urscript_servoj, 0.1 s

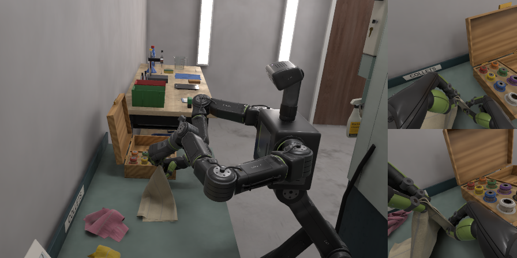R joints 95 28 -120 120 -163 75 -6, 516 -38 61, 49 58 -65, 77 -64 0, 0, tips 15 39 126, 23 51 126, 7 52 126, -10 43 56, -22 42 51. L joints 86 31 -78 107 -123 71 -92, 523 -4 162, 1 -42 -91, -100 -1 -1, 0, tips 15 -38 125, 26 -48 125, 6 -51 125, -10 -43 56, -22 -42 51. Torso joints 396. Base. Camera 484 1286 792, -7 -93 -35, -100 5 7
servoj([1.6524, 0.4961, -2.0883, 2.0999, -2.8436, 1.3170, -0.0976]) # right
rq_move(255) # right
set_thumb([0.015, 0.039, 0.126]) # right
set_index([0.023, 0.051, 0.126]) # right
set_middle([0.007, 0.052, 0.126]) # right
set_ring([-0.010, 0.043, 0.056]) # right
set_little([-0.022, 0.042, 0.051]) # right
servoj([1.5070, 0.5352, -1.3667, 1.8638, -2.1519, 1.2329, -1.6109]) # left
rq_move(255) # left
set_thumb([0.015, -0.038, 0.125]) # left
set_index([0.026, -0.048, 0.125]) # left
set_middle([0.006, -0.051, 0.125]) # left
set_ring([-0.010, -0.043, 0.056]) # left
set_little([-0.022, -0.042, 0.051]) # left
set_torso([0.396])
set_base([0.000, 0.000, 0.0000])

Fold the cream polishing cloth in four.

servoj([1.6556, 0.4988, -2.0915, 2.0969, -2.8465, 1.3058, -0.1053]) # right
set_thumb([0.019, 0.076, 0.107]) # right
set_index([0.019, 0.034, 0.118]) # right
set_middle([0.004, 0.035, 0.116]) # right
servoj([1.5049, 0.5398, -1.3649, 1.8697, -2.1542, 1.2302, -1.6079]) # left
set_thumb([0.019, -0.072, 0.107]) # left
set_index([0.018, -0.034, 0.118]) # left
set_middle([0.005, -0.035, 0.116]) # left
set_ring([-0.010, -0.043, 0.055]) # left
set_little([-0.021, -0.042, 0.051]) # left
set_base([0.000, 0.000, 0.0002])
